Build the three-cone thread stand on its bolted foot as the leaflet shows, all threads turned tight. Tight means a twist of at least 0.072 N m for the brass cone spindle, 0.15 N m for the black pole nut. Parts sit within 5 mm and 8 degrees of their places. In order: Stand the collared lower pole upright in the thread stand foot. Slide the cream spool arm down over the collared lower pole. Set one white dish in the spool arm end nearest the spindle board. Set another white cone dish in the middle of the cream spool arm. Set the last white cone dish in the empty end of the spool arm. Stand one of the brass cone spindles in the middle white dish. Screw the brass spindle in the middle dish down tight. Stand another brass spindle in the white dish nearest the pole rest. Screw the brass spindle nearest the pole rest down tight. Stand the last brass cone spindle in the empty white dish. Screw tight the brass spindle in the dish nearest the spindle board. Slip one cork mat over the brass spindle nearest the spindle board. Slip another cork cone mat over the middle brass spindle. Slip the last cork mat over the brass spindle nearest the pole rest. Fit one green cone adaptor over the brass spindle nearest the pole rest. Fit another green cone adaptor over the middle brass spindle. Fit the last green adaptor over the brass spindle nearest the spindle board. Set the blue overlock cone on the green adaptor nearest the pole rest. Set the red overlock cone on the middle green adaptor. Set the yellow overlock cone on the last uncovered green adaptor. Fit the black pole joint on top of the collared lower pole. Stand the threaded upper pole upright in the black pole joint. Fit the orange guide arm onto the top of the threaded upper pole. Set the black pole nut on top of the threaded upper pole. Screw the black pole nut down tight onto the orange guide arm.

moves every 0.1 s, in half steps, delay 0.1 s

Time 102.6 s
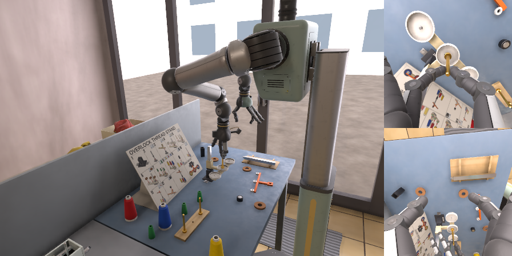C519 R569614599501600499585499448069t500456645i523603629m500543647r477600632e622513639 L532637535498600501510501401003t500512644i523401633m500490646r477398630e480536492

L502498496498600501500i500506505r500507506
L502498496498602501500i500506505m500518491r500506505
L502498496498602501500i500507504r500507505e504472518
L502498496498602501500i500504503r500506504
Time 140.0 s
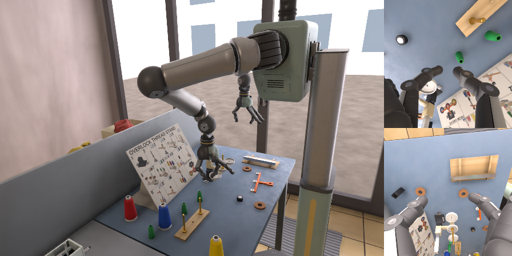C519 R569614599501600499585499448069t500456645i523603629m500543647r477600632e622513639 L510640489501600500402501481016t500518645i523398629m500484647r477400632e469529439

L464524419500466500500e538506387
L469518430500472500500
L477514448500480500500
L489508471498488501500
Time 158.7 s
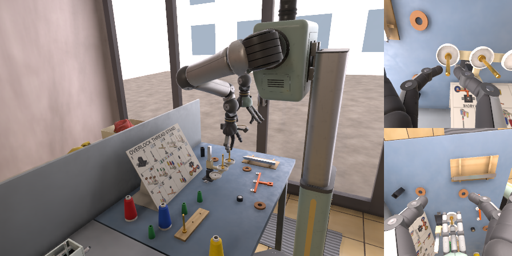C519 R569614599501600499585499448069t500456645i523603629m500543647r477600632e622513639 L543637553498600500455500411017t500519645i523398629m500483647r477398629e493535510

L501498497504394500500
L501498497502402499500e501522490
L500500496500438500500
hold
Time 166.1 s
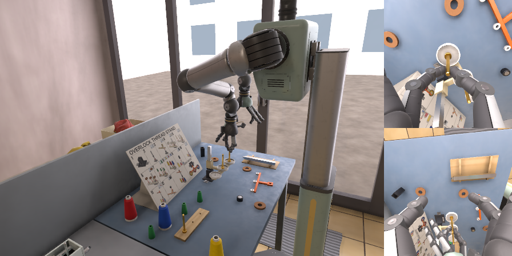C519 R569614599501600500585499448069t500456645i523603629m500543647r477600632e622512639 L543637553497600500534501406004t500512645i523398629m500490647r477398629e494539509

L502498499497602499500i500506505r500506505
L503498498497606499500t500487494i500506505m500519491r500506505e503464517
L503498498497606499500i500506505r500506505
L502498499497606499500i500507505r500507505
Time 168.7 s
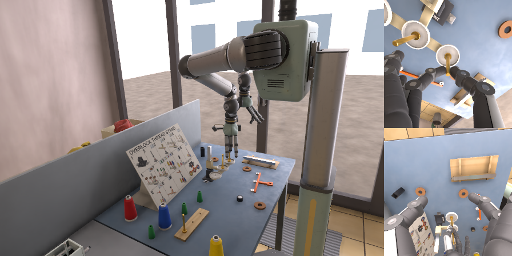C519 R569614599501600499585499448069t500456645i523603629m500543647r477600632e622513639 L543637553497600500502500600005t500512645i523422645m500489647r477418644e495525515

L501500497503416501500t500501500m500500499
L500500496503398501500t500503500m500498500
L500500496503394501500t500506500i500492496m500494500r500493496
L501498497504394500500i500485491m500495500r500487491
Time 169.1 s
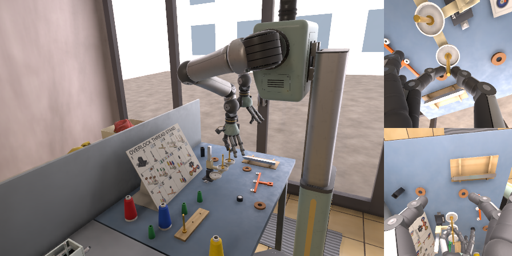C519 R569614599501600499585499448069t500456645i523603629m500543647r477600632e622513639 L543637553497600500444499583008t500514645i523422645m500488646r477418644e494531513

L502498499504394500500t500503500i500481488r500486490e499514494
L501500497503394501500i500485490r500487490e502506499
L501498497503396501500i500489492r500491493e502496503
L501498497503396501500i500494495r500494495e503504501
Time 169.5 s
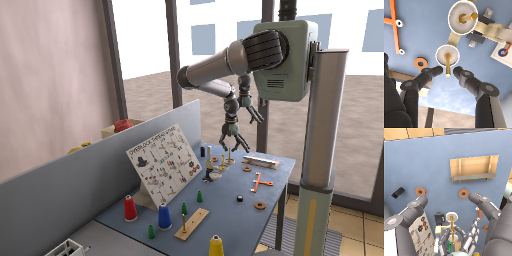C519 R569614599501600499585499448069t500456645i523603629m500543647r477600632e622513639 L543637553497600500402497518016t500518645i523403633m500484646r477403633e494535510

L502498499504396500500i500496497r500496497e501498502
L501500497504394500500e499502498
L501498497504394500500e501498502
L501498497503394501500e502506499
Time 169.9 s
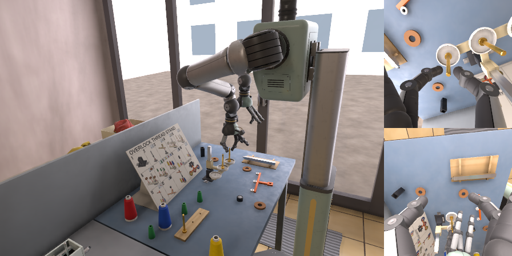C519 R569614599501600499585499448069t500456645i523603629m500543647r477600632e622513639 L543637553497600500418498443016t500518645i523397629m500484646r477397629e494535510

L501498497503394501500e501498502
L501500497504394500500e499502498
L499498498504396500500e497496499
L500498496504394500500e499502498
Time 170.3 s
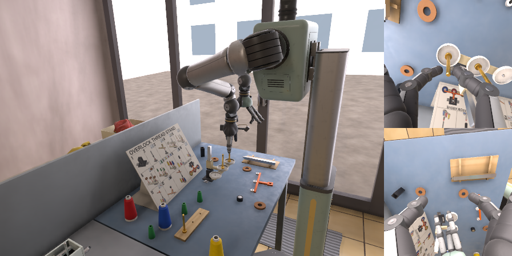C519 R569614599501600499585499448069t500456645i523603629m500543647r477600632e622513639 L543637553497600500484500401016t500518645i523397629m500484646r477397629e494536510

L501498497503402501500
L501500497502438499500
hold
hold
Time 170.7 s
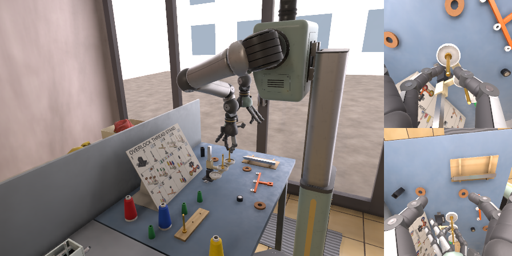C519 R569614599501600499585499448069t500456645i523603629m500543647r477600632e622513639 L543637553498600500540501408016t500518645i523397629m500484646r477397629e493538509

hold
Lt500496500m500503501
Lt500494500m500504501
Lm500505500
L501498497501498502500t500494500m500506500
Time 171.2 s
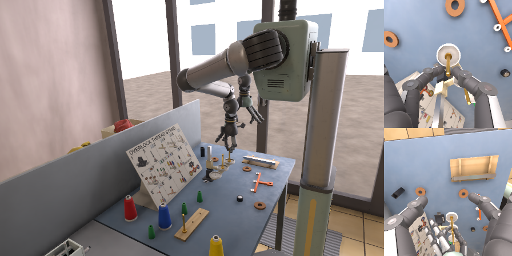C519 R569614599501600499585499448069t500456645i523603629m500543647r477600632e622513639 L543637553498600500539501408011t500515645i523397629m500486647r477397629e493538509

Lt500494500m500506500
L502498496500502500500t500499500m500506500
L501498497500502500500t500496498m500505498
L501500497500506500500t500492496i500502502m500512494r500503502
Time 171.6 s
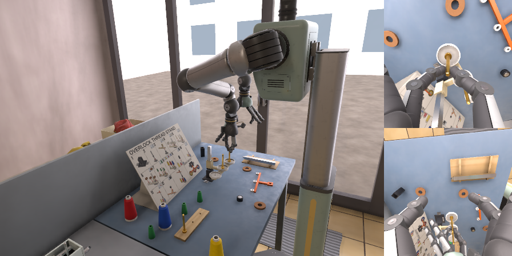C519 R569614599501600499585499448069t500456645i523603629m500543647r477600632e622513639 L543637553497600500539501408005t500512646i523397629m500490648r477397629e493538509

L501500497500542500500t500487494i500506505m500518490r500506505
L501498497497584499500t500486494i500508506m500519490r500506505
L502498499496604500500i500507506m500519490r500506505e505464520
L502498499497606499500t500486494i500506505r500506505
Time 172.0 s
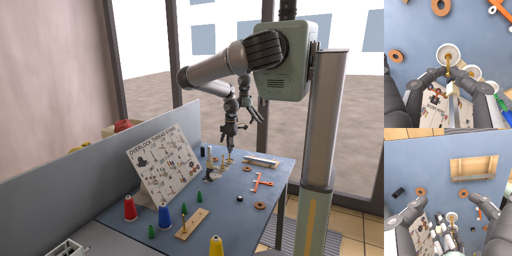C519 R569614599501600499585499448069t500456645i523603629m500543647r477600632e622513639 L543637553497600500499500400002t500511645i523404635m500491647r477403634e493536510

L503496498497604499500i500507505r500507505
L503496498498606501500r500507505e507462519
L503498498498606501500e507474515
L503498498496604500500i500499499r500504503e504490507
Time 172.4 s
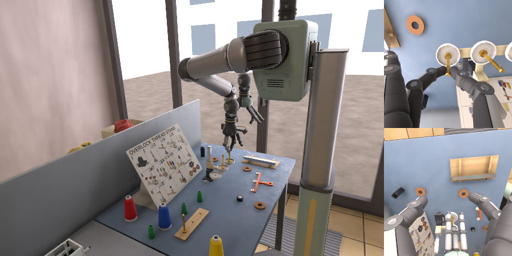C519 R569614599501600499585499448069t500456645i523603629m500543647r477600632e622513639 L543637553497600501427498431002t500511645i523414642m500491646r477410639e495528514

L502498496496604500500e499502498
L502498496497606499500r500501500e499502498
L502498496497606499500r500499499e499502498
L502498496497606502500e502496503
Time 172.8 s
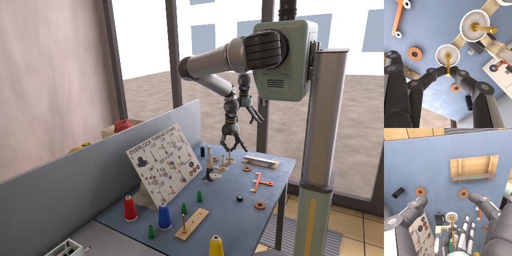C519 R569614599501600499585499448069t500456645i523603629m500543647r477600632e622513639 L543637553497600500400497503002t500511645i523416643m500491646r477414642e495527514

L501498497497606502500e501498502
L501498497496604500500e499504498
L501498497497604499500e500500500
L501498497497606499500e499502498
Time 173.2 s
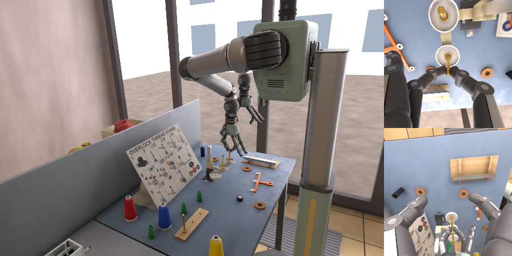C519 R569614599501600499585499448069t500456645i523603629m500543647r477600632e622513639 L543638553497600500432498573002t500511645i523416643m500491646r477416643e495527515

L501498497498606501500e501496502
L501498497498598501500e499502498
L501498497498562501500
Le498506497
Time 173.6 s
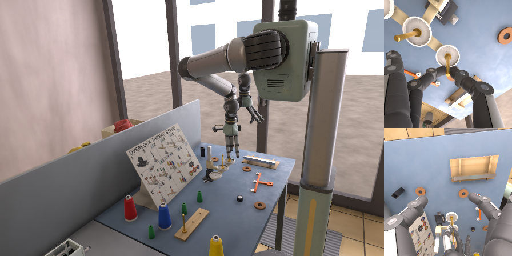C519 R569614599501600499585499448069t500456645i523603629m500543647r477600632e622513639 L543637553497600500499500600002t500511645i523416643m500491646r477416643e495527514

L501498497500504500500
hold
hold
Lt500490495i500496498m500515493r500496498
Lt500497499i500499499m500505498r500499499
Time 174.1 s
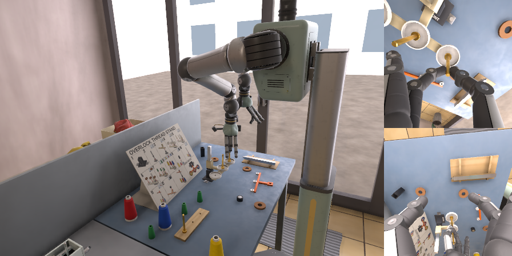C519 R569614599501600499585499448069t500456645i523603629m500543647r477600632e622513639 L543637553497600500503500600002t500511645i523416643m500491646r477416643e495527514

Lt500501500i500501500m500499500r500501500
L501498497500492500500i500501501r500501501
L501500497503456501500t500501500r500503502
L501500497503416501500m500500499
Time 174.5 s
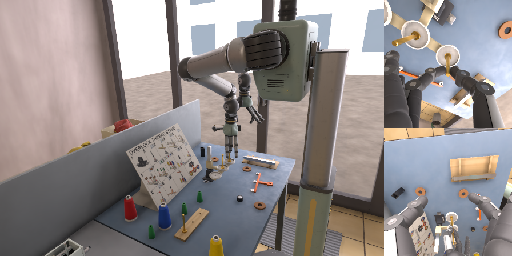C519 R569614599501600499585499448069t500456645i523603629m500543647r477600632e622513639 L543637553497600500501500600005t500512645i523416643m500489647r477416643e495528514

L501500494503398501500t500503500i500498499m500498500r500497498
L500500496503396501500t500507499i500492495m500494499r500490494
L501498497504394500500t500507499i500488491m500494500r500487491e500518493
L501498497504394500500t500505499i500492494m500496500r500487491e502506499
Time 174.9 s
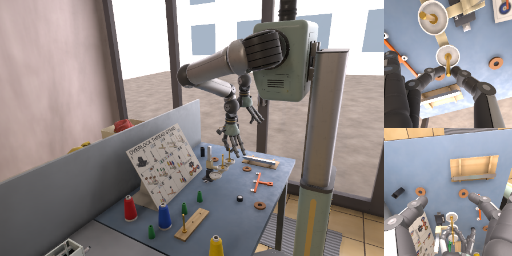C519 R569614599501600499585499448069t500456645i523603629m500543647r477600632e622513639 L543638553497600500437498577010t500515645i523413641m500487647r477414642e494535511

L501498497504396500500t500501500i500489491r500491493e501498502
L501500497504394500500i500489491r500493494e500500500
L501498497503394501500i500491492e501500502
L501498497503394501500i500493494e499502498
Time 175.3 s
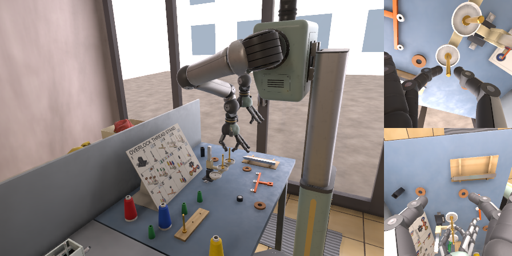C519 R569614599501600499585499448069t500456645i523603629m500543647r477600632e622513639 L543637553497600501400497509018t500519645i523404635m500483646r477402633e494535510

L502498499504394500500i500496496r500496496e500500500
L499500498504394500500e500500500
L499500498504394500500i500497497e500498500
L501498497504394500500i500498498r500498498e499502498
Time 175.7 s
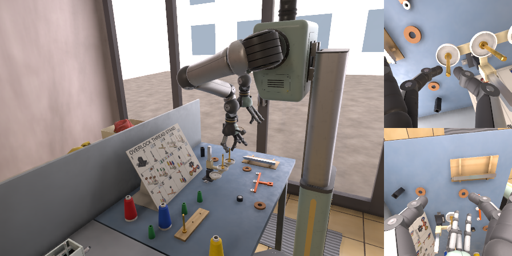C519 R569614599501600499585499448069t500456645i523603629m500543647r477600632e622513639 L543637553497600500424498435017t500518645i523401632m500483646r477401633e494536510

L501498497504396500500e500500500
L501498497503394498500e500502500
L501498497503394498500r500495495
L500500496503402501500i500497498
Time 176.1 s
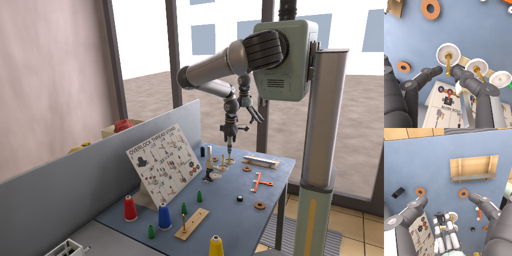C519 R569614599501600499585499448069t500456645i523603629m500543647r477600632e622513639 L543637553497600500493500400017t500518645i523402633m500483646r477403634e493536510

L500500496501438502500
L501498497500478500500i500496496
L501498497i500497497
hold
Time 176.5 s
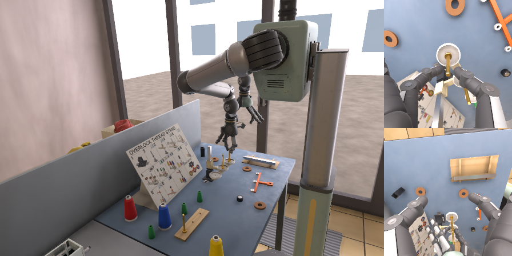C519 R569614599501600500585499448069t500456645i523603629m500543647r477600632e622513639 L543637553497600500540501408017t500518645i523400631m500483646r477402633e494540508

Lt500498500m500501500
L501498497t500495500m500505500
L502496499502500499500
Lt500495500m500505500
L501498497t500495500m500505500
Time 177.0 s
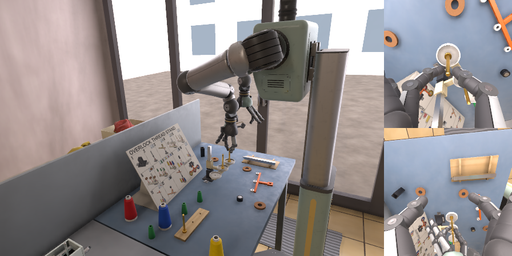C519 R569614599501600499585499448069t500456645i523603629m500543647r477600632e622513639 L543637553498600500540501408011t500515645i523398629m500486647r477402633e493540508

Lt500495500m500505500
Lt500500499m500505500
Lt500497499i500500501m500505498
L501500497500506500500t500492496i500505504m500512494r500498498
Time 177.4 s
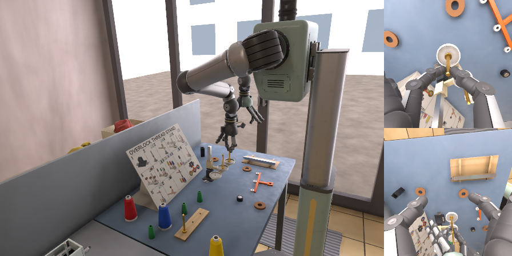C519 R569614599501600499585499448069t500456645i523603629m500543647r477600632e622513639 L543637553498600500540501408005t500513645i523398629m500490647r477402633e493540508

L502500496498544501500t500487494i500506505m500518490r500501501e502482511
L503498498498584501500t500487494i500509507r500504503
L503498498498602501500i500505504m500518491r500505504
L503498498497606499500i500503502r500505504e504464518
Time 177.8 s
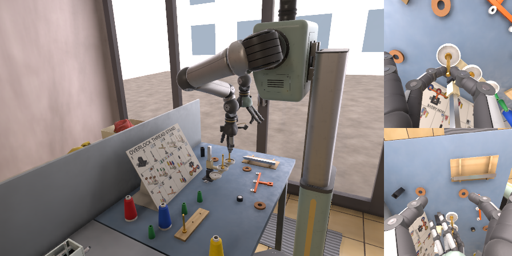C519 R569614599501600499585499448069t500456645i523603629m500543647r477600632e622513639 L543637553497600500499500400002t500511644i523408638m500491646r477406636e493537509

L502498499497606499500i500501501r500505503
L503498498497604499500r500503502
L503496498498606501500i500502501r500503502
L502496499498606501500i500501501r500504503e505480511
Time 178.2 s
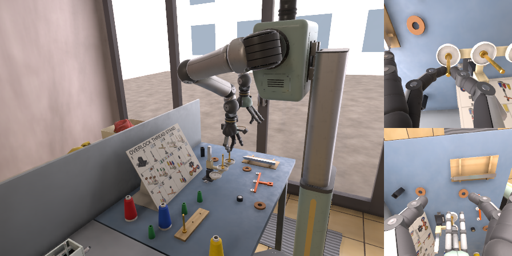C519 R569614599501600499585499448069t500456645i523603629m500543647r477600632e622512639 L543638553498600500428498431002t500512644i523410639m500492646r477411640e494530513

L503498498497604499500e503492505
L503498498497604499500i500502501r500501500e501498502
L503498498498606501500i500501501r500498499e502496503
L502498496498606501500e501498502
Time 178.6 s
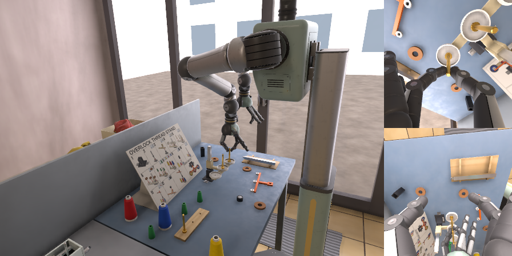C519 R569614599501600499585499448069t500456645i523603629m500543647r477600632e622513639 L543638553498600500400498503002t500512644i523412641m500492646r477415642e495527514

L501498497497606502500i500502501e499502498
L501498497497604502500i500501500e499502498
L501498497498606501500e498506497
L501498497498606501500i500502501
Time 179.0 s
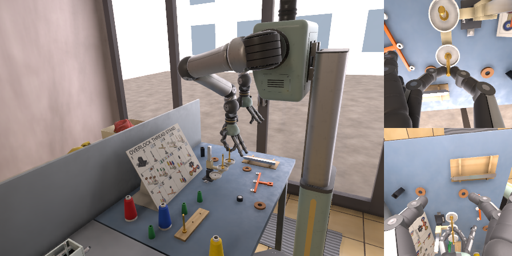C519 R569614599501600499585499448069t500456645i523603629m500543647r477600632e622513639 L543638553497600500432498574002t500512644i523414642m500491646r477413641e495527515

L501498497497604499500i500505502e501498502
L502498499497598502500e501498502
L502498499498562501500
Li500504502
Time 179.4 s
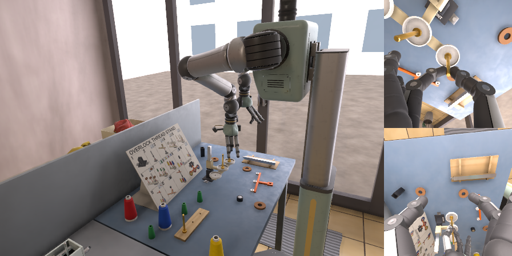C519 R569614599501600499585499448069t500456645i523603629m500543647r477600632e622513639 L543638553497600500499500600002t500511644i523419643m500491646r477413641e495526515

hold
hold
L501498497502500499500t500494497i500501500m500509496r500499500
Lt500499500i500498499m500501500
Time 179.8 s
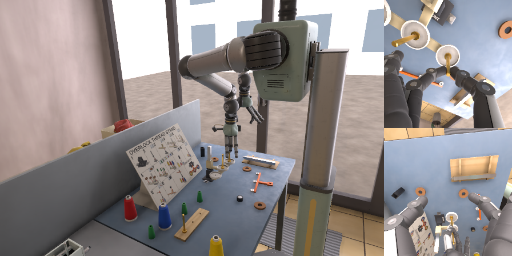C519 R569614599501600499585499448069t500456645i523603629m500543647r477600632e622513639 L543638553498600500503500600002t500511644i523422645m500491646r477413641e495526515

L503496498t500501500m500499500
L503496498500492500500t500501500
L501498497500456500500t500501499m500500499
L500500496503416501500t500502500
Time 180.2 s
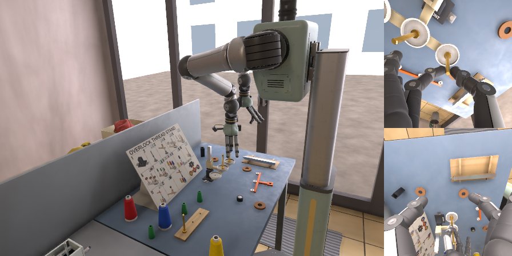C519 R569614599501600499585499448069t500456645i523603629m500543647r477600632e622513639 L543637553498600500496500600006t500513645i523420644m500489647r477412641e495526515

L500500496503398501500t500505500i500498499m500496499
L500498496503394501500t500505500i500488493m500494500r500493495
L500498496503396501500t500504500i500485491m500495500r500489492
L501500497503394501500i500484490m500497501r500489492e501524490
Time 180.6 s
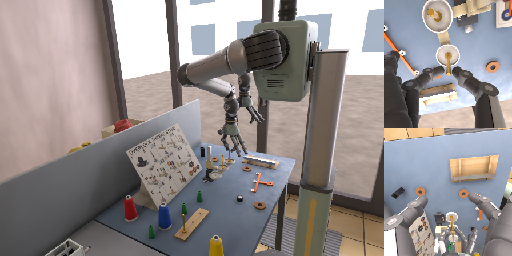C519 R569614599501600499585499448069t500456645i523603629m500543647r477600632e622513639 L543637553497600500429498570014t500517645i523414641m500485646r477409639e494533511

L502500499503396501500i500489492r500491493e502504499
L502498499504396500500i500492494e500500500
L501498497504394500500r500497497e501500502
L501500497503394498500i500496496e500502500
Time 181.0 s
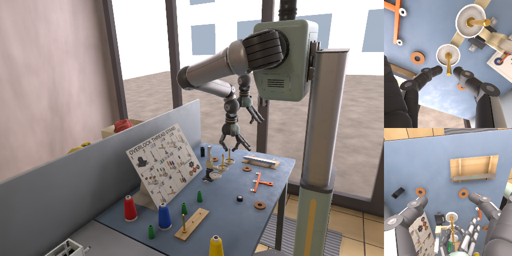C519 R569614599501600499585499448069t500456645i523603629m500543647r477600632e622513639 L543637553497600501400497499017t500518645i523401632m500483647r477399631e494536510

L501498497503394498500e501498502
L501498497503394501500i500497497r500497497e502496503
L501498497503394501500i500498498e502498503
L501500497504394500500e501498502
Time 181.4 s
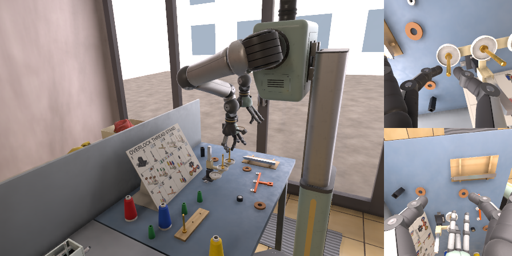C519 R569614599501600499585499448069t500456645i523603629m500543647r477600632e622513639 L543637553497600500431498427017t500518645i523401632m500483647r477401632e494536510

L499498498504396500500e499500498
L499498498503394498500e500500500
L500500496502394499500e500502500
L500498496503402501500i500497498
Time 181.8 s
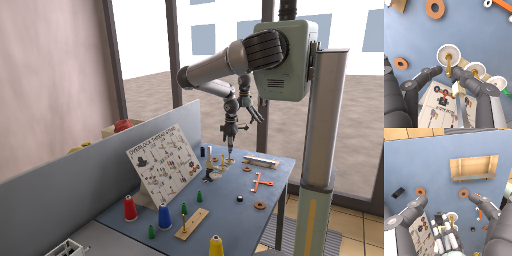C519 R569614599501600499585499448069t500456645i523603629m500543647r477600632e622513639 L543637553498600500504500400017t500518645i523402633m500483647r477400632e493536510

L501498497503440501500
Li500496496
L501498497500498500500
L502498499500500500500
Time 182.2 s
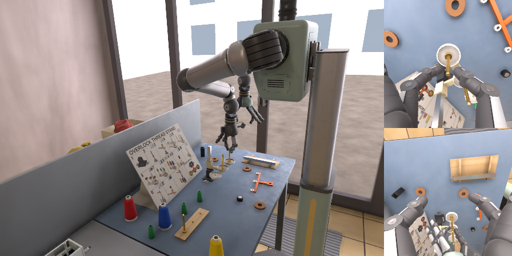C519 R569614599501600499585499448069t500456645i523603629m500543647r477600632e622513639 L543637553497600500540501408017t500518645i523399630m500483647r477400632e493538509

hold
Lt500499500m500502500r500497497
Lt500496500m500505500
L500500496m500505500
Lt500496500m500505500
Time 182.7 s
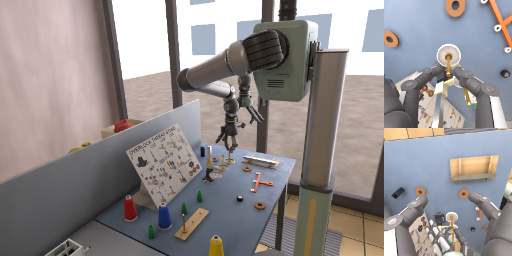C519 R569614599501600499585499448069t500456645i523603629m500543647r477600632e622513639 L543637553497600500540501408015t500517645i523397629m500485647r477401632e494538509

Lt500496500m500505500
Lt500496501m500505500
Lt500496501m500506500
Lt500498499i500500501m500505498
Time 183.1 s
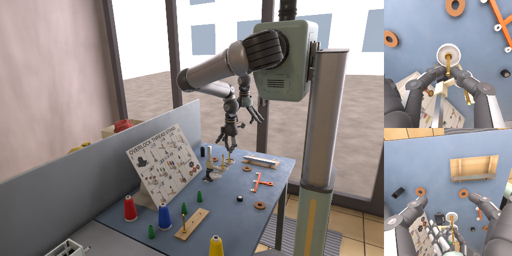C519 R569614599501600499585499448069t500456645i523603629m500543647r477600632e622513639 L543637553497600500540501408005t500513645i523397629m500490647r477401632e493538509

L502500496499506498500t500494496i500503503m500512494r500499499
L503500498499544498500t500489494i500506505m500518490r500502502
L502498499498584501500i500508507m500519490r500505504e503470517
L503498498498602501500t500488495i500507506m500519491r500506505
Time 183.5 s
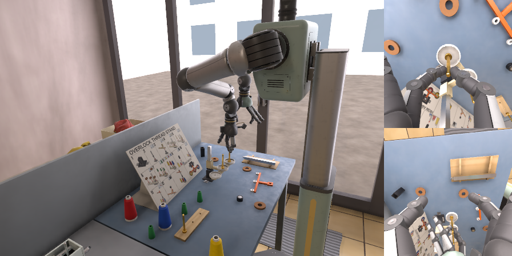C519 R569614599501600499585499448069t500456645i523603629m500543647r477600632e622513639 L543638553498600500518500402002t500512644i523403634m500492646r477403634e493537509

L503498498497604499500i500505504r500506504
L503496498497606499500i500504503r500505503e507462519
L503496498497606499500i500503502r500503502
L502498499497606499500e502482508
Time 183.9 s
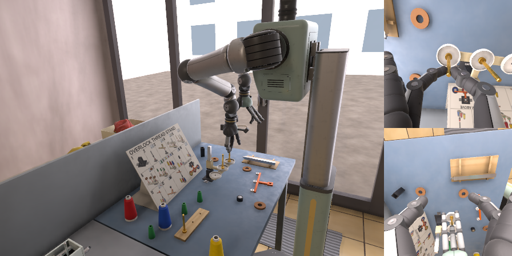C519 R569614599501600499585499448069t500456645i523603629m500543647r477600632e622513639 L543638553498600500443499418002t500512645i523409639m500492646r477413641e494529513

L502498499498604501500e502496503
L502498496498606501500i500502501m500517491e500500500
L501498497497606499500e499504498
L501498497497604499500i500503502e500500500
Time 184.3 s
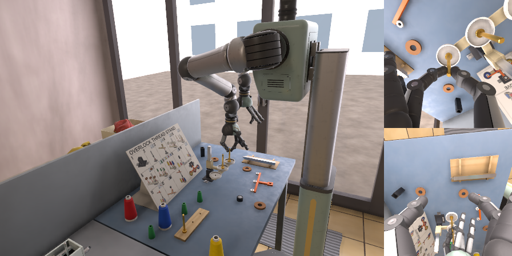C519 R569614599501600499585499448069t500456645i523603629m500543647r477600632e622513639 L543638553498600500401498484002t500512645i523412640m500492646r477414642e495527515

L501498497498604501500i500503502e501498502
L501498497498604501500e501496502
L501498497498606501500i500501500e499504498
L501498497498606501500e499502498
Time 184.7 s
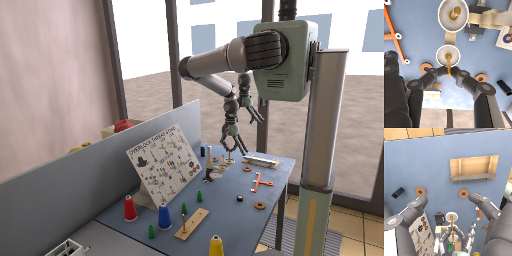C519 R569614599501600499585499448069t500456645i523603629m500543647r477600632e622513639 L543638553498600500419498559002t500512645i523415642m500492646r477413642e495527515

L501498497497604499500e500500500
L502498499497606499500i500503501e501496502
L502498499498598501500i500505502e500500500
L502498499498562501500
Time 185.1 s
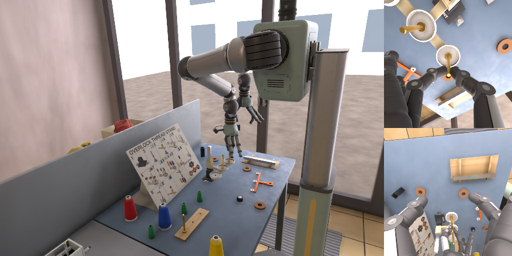C519 R569614599501600499585499448069t500456645i523603629m500543647r477600632e622513639 L543638553498600500484500599002t500512644i523417643m500492646r477413642e495527514

Li500505502m500518491
hold
L502498496
Lt500491496m500514493r500498499
L503498498502500499500t500497499i500499500m500505498r500499500
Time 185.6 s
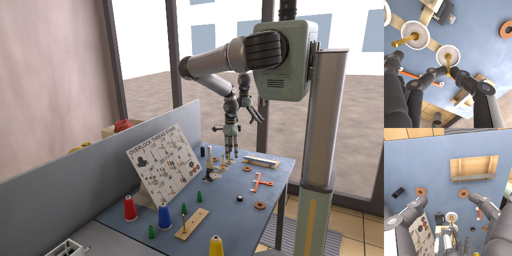C519 R569614599501600499585499448069t500456645i523603629m500543647r477600632e622513639 L543638553498600500503501600002t500511644i523422645m500491646r477413642e495526515

Lt500501500m500499500
hold
L501498497500492500500t500501500
L501498497501454502500t500501500m500500499
